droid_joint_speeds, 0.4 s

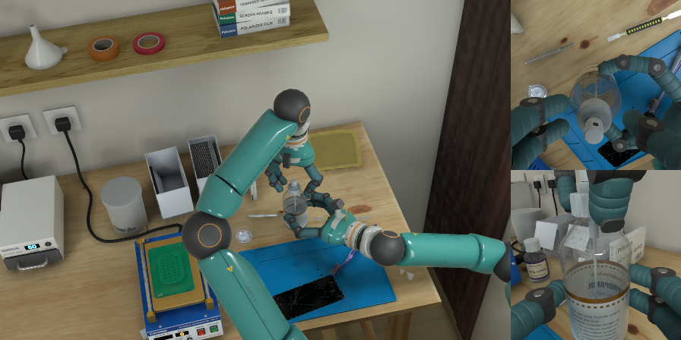R joints 123 22 -60 107 20 -56 149, 515 297 107, 49 85 -17, 87 -50 1, 46, tips 0 -31 145, 12 33 146, -12 32 146. L joints 13 139 57 79 -54 110 -71, 520 304 181, 0 0 -100, -26 -97 0, 44, tips 0 31 145, 12 -30 147, -12 -30 147. Torso joints 117. Camera -478 150 1315, 67 16 -73, 16 -98 -7

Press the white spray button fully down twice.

[0.00, 0.00, 0.00, 0.00, 0.00, 0.00, 0.00, 0.75, 0.000, 0.000, 0.000, 0.000, 0.000, 0.000, 0.000, 0.000, 0.000, 0.00, 0.00, 0.00, 0.00, 0.00, 0.00, 0.00, 0.65, 0.000, 0.000, 0.000, 0.000, 0.000, 0.000, 0.000, 0.000, 0.000, 0.000]
